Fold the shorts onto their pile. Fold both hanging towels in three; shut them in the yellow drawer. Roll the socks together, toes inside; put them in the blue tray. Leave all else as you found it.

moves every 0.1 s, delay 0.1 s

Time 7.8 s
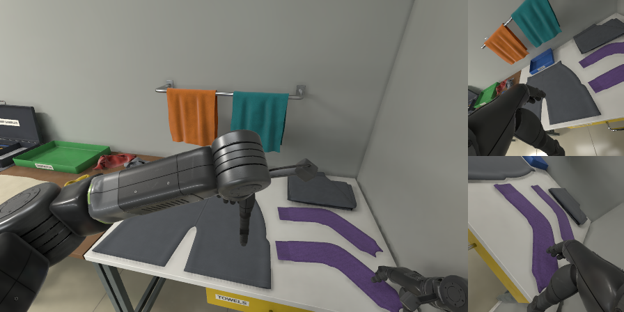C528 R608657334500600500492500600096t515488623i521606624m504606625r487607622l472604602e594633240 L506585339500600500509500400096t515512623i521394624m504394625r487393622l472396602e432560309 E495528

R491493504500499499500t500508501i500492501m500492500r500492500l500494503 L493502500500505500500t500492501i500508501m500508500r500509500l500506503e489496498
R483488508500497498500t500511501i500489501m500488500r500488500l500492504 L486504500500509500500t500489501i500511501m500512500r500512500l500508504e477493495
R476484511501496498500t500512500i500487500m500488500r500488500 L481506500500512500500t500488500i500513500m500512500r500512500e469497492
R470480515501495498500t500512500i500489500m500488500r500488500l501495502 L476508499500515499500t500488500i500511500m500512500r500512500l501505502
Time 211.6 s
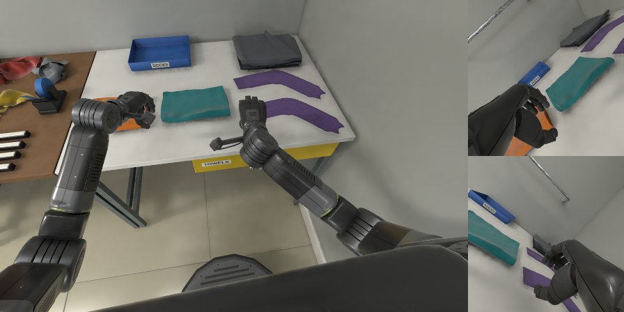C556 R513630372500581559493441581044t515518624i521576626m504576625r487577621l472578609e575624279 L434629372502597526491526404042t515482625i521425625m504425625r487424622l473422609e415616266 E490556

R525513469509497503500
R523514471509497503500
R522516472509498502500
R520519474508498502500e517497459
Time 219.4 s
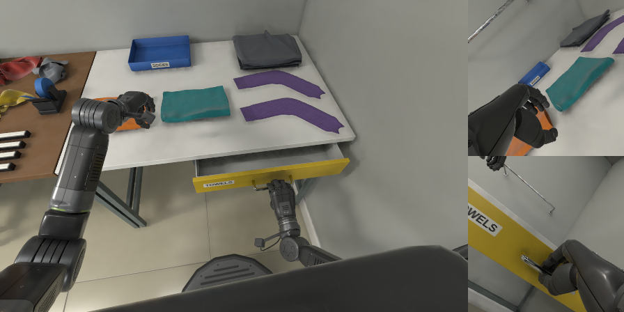C556 R535680335488557581490418556000t515539623i521551625m505549624r487553621l473554609e591625244 L434629373502597526491526404042t515482625i521425625m504425625r487424622l473422609e415616266 E490556

R505499473e510494488
R505499473
R505499473
R505499473m499495498l502496498
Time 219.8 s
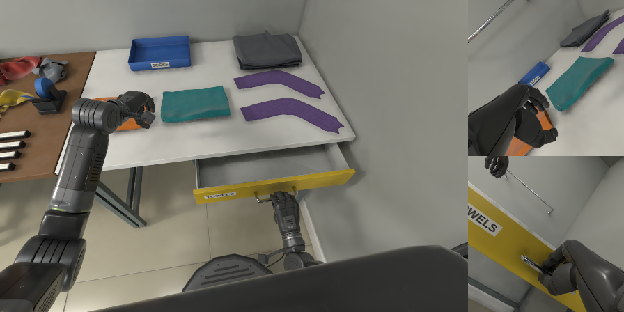C556 R537680324488557581490418556000t515539623i521551625m505549624r487553621l473554609e595622239 L434629373502597526491526404042t515482625i521425625m504425625r487424622l473422609e415616266 E490556

R505499475
R505499479
R504499485
R503499492
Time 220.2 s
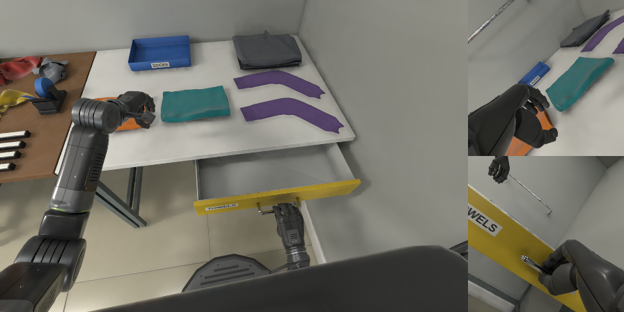C556 R539680314487557581490418557000t516539623i521551625m504549624r487552621l473554609e597620233 L434628373502597526491526404042t515482625i521425625m504425625r487424622l473422609e415616266 E490556

R502499496t504536480m501497498l502497499
hold
hold
hold
R502498494
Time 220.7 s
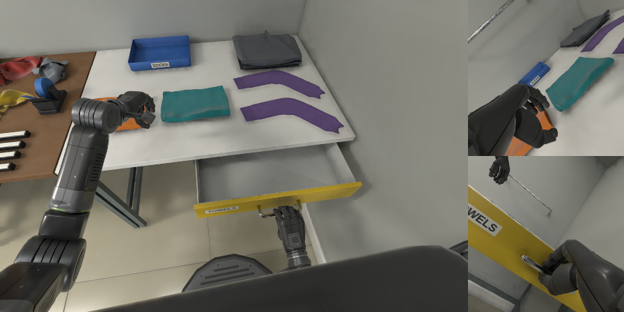C556 R539680313487557581490418557000t516539623i521551625m505549624r487552621l473555609e597620232 L434628373502597526491526404042t515482625i521425625m504425625r487424622l473422609e415616266 E490556

R503498488
R504498484
R504498484t504535481r502494497l500497499
R504498484
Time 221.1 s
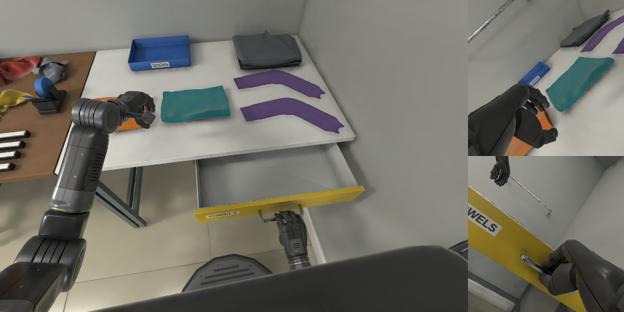C556 R540680308487558581490418557000t516539623i521551625m505549624r487552621l473555609e598619230 L434628373502597526491526404042t515482625i521425625m504425625r487424622l473422609e415616266 E490556

R504498486
R503498491
hold
hold
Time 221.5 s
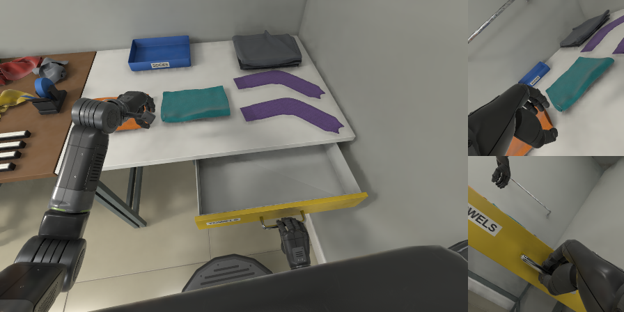C556 R540680303487557581490418557000t516539623i521551625m505549624r488552621l473555609e599617227 L434628373502597526491526404042t515482625i521425625m504425625r487424622l473422609e415616266 E490556

hold
R503498495
R503498489
R504498486
R504498486
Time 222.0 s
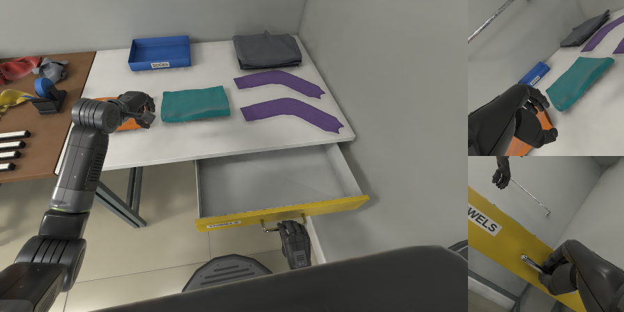C556 R541680300487558581490418557000t516539623i521551625m505549624r488552621l473555609e599617226 L434628373502597526491526404042t515482625i521425625m504425625r487424622l473422609e415616266 E490556

R504498486e504496498
R504498487
R503498493
Rt503535481i498479490m500498499l500496499
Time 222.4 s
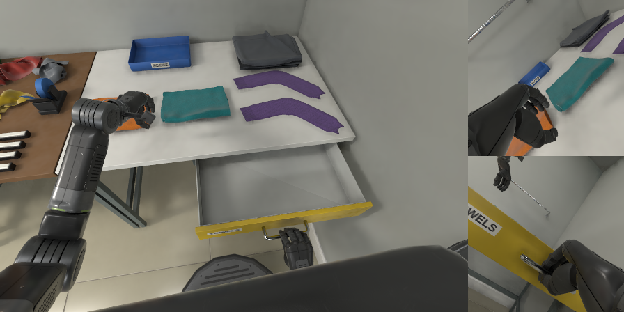C556 R542680294487557581491418557000t516539623i521551625m505549624r488552621l473555609e600616224 L434629373502597526491526404042t515482625i521425625m504425625r487424622l473422609e415616266 E490556

R502498500
hold
R502498500
R503498495
R504498490
R504498487
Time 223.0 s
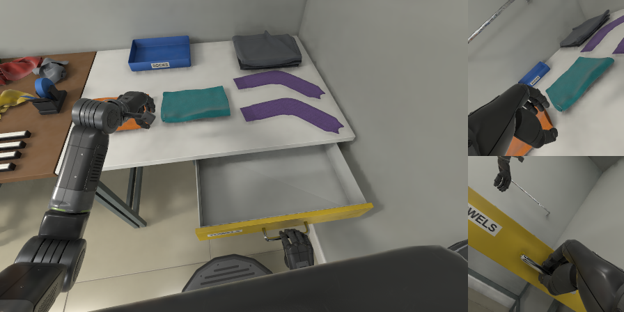C556 R542680293487557581490418557000t516539623i521551626m504549624r488552621l473555609e600615223 L434629373502597526491526404042t515482625i521425625m504425625r487424622l473422609e415616266 E490556

R504498486
R504498486
R504498488
R504498492
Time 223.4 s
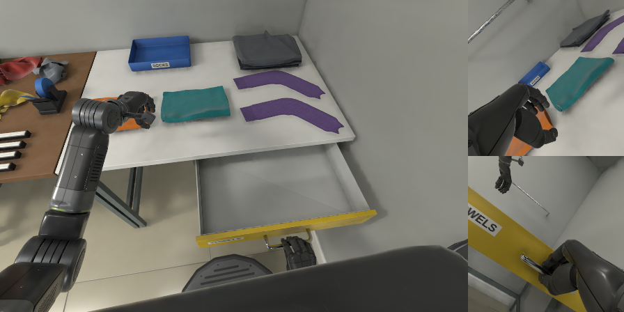C556 R543680288487557581490418557000t516539623i521551626m504549624r488552621l473555609e600614221 L434629373502597526491526404042t515482625i521425625m504425625r487424622l473422609e415616266 E490556

hold
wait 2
Rt501519493i499489496m500499500r500497499l500498499
Rt500499500i500499500m500499500r500500501l500500501
Ri500501500m500501500r500501500l500501500
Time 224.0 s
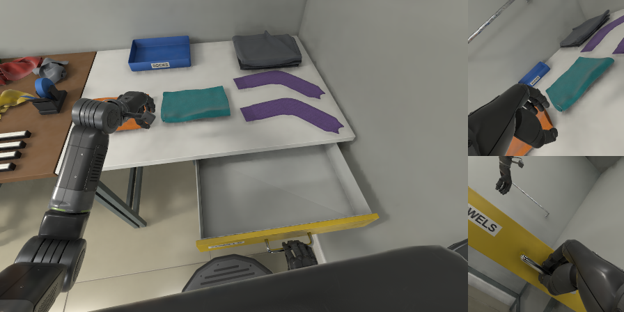C556 R543680285487557581491418557000t516539623i521551626m504549624r488552621l473555609e601614220 L434629373502597526491526404042t515482625i521425625m504425625r487424622l473422609e415616266 E490556

Rt500499499i500500499m500502499r500502499l500502500
Rt499500499i500502499m500503499r500503499l500502500
R501500501t499499499i500506501m500503500r500503500l499503500
Rt499493500i500511499m500511501r500509501l499509500
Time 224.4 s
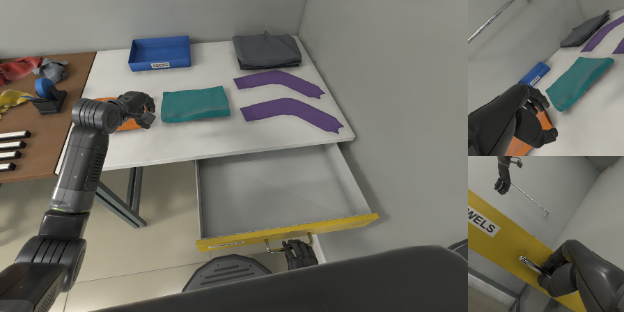C556 R543679286487557581491418557002t516535624i521553626m504551624r488554621l473557609e601613220 L434629373502597526491526404042t515482625i521425625m504425625r487424622l473422609e415616266 E490556

Rt499485501i500518497m500515501r500513501l500509500
Rt500482501i500521498m500518501r500517500l500513500
Rt500488500i500514499m500514500r500513500l500512500
Rt500496500i500506501m500509500l500510500
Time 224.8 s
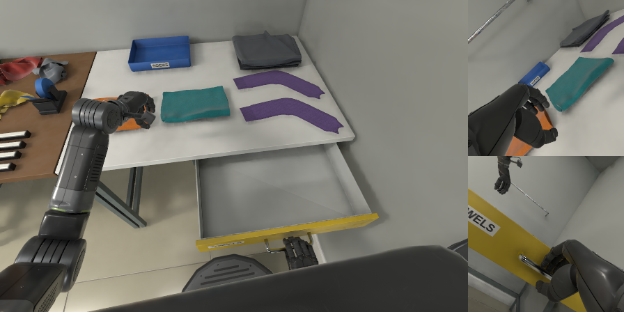C556 R543680286487557581491418557031t515522624i521570625m504566625r488568622l473567609e601613220 L434629373502597526491526404042t515482625i521425625m504425625r487424622l473422609e415616266 E490556

Rt500501500
Ri500499500
Ri500499500
hold
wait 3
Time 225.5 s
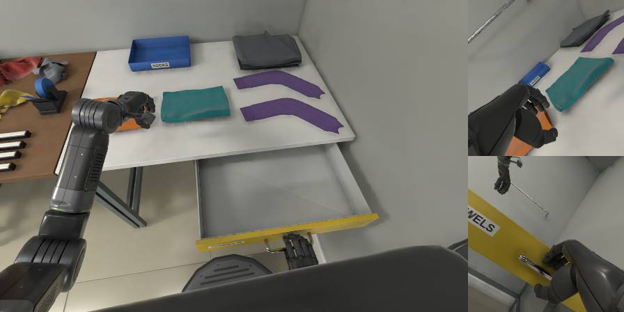C556 R543680286487557581491418556042t515519624i521575625m504575625r488575622l473577609e601613220 L434629373502597526491526404042t515482625i521425625m504425625r487424622l473422609e415616266 E490556

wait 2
R501498495
R502496490
R502491484
R502484482
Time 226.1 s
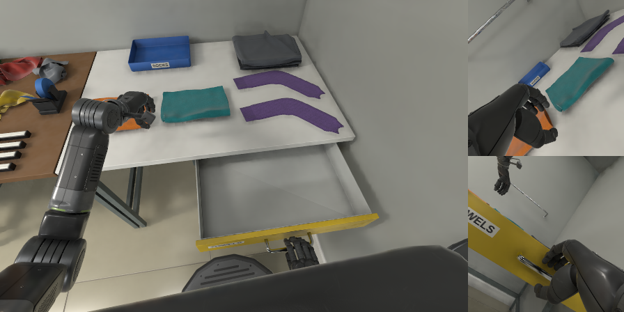C556 R544678283487557581491418557042t515519624i521575625m504575625r488575622l473577609e601613219 L434629373502597526491526404042t515482625i521425625m504425625r487424622l473422609e415616266 E490556

R501474489498500499500
R500465500495500499500
R499460506494499499500e526475500
R498459509494499499500e524477503
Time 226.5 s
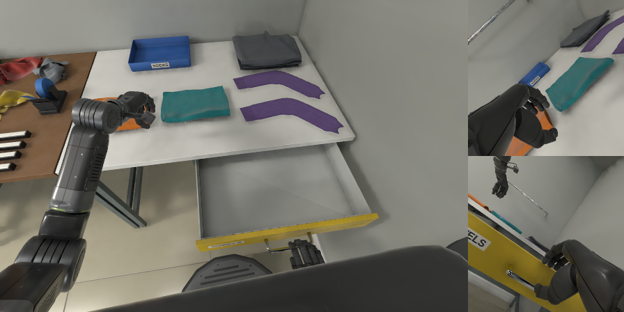C556 R544667279488561578490421561042t515519624i521575625m504575625r488575622l473577609e608605215 L434628373502597526491526404042t515482625i521425625m504425625r487424622l473422609e415616267 E490556

R497462514495499499500e520480505
R496466518496498499500
R494469524496497499500
R493471529495497500500
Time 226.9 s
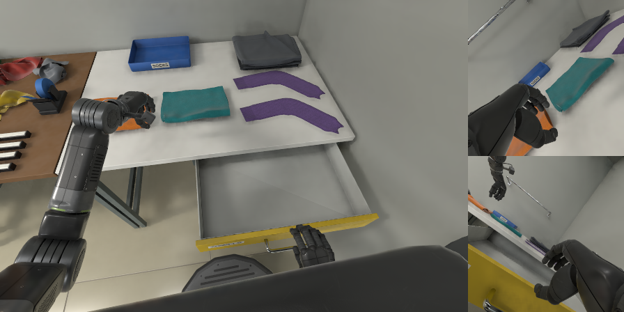C556 R543652285487567573488426566042t515519624i521575625m504575625r488575622l473577609e617596217 L434628373502597526491526404042t515482625i521425625m504425625r487424622l473422609e415616266 E490556

R492471533495497500500
R491472535496497499500
R490474535496497499500
R490476533496497499500e503507520
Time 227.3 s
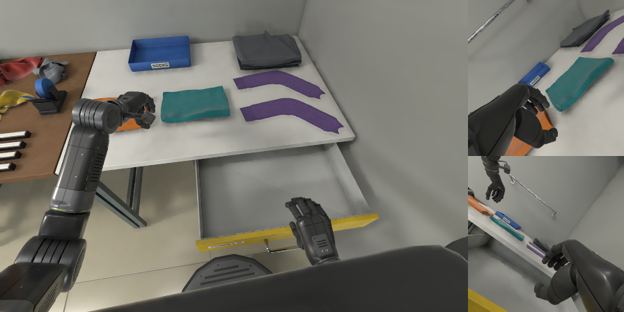C556 R539640299485573567484431571042t515519624i521575625m504575625r488575622l473577609e620594222 L434629373502597526491526404042t515482625i521425625m504425625r487424622l473422609e415616266 E490556

R490477533497497499500
R490478532498498499500
R489479532498498500500
R488479533497498500500
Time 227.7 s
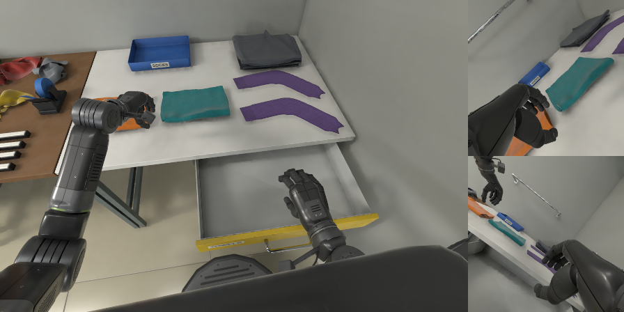C556 R535630313483576563480435573042t515519624i521575625m504575625r488575622l473577609e620598231 L434628373502597526491526404042t515482625i521425625m504425625r487424622l473422609e415616266 E490556

R488480533497498499500
R487481534498497499500
R487482535498497499500
R488484534497498499500
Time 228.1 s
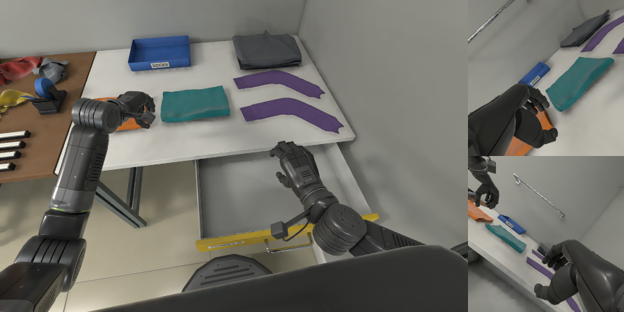C556 R530622327482578559477438575042t515519624i521575625m504575625r488575622l473577609e618604246 L434628373502597526491526404042t515482625i521425625m504425625r487424622l473422609e415616266 E490556

R488486531497498500500
R489488527498498500500
R492491520
R495494512
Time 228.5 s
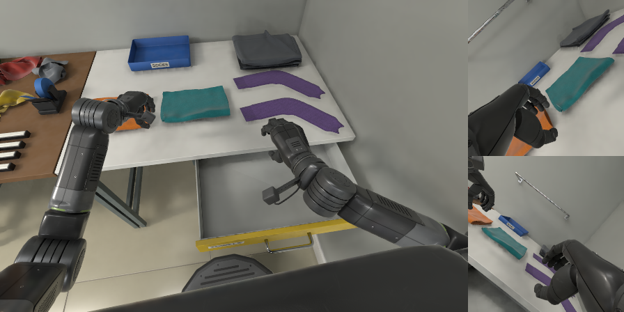C556 R525617340481581556474441576042t515519624i521575625m504575625r488575622l473577609e614607262 L434628373502597526491526404042t515482625i521425625m504425625r487424622l473422609e415616266 E490556

R497497505
R499498501500500500500
hold
hold
